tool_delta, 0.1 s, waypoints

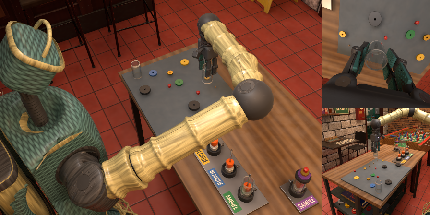R 121 1088 1141, 1 100 1, -43 -1 90, 43. Base. Camera 2124, -6 76 65, 100 7 0

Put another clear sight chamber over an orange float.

R516450484500501500490 B500500500
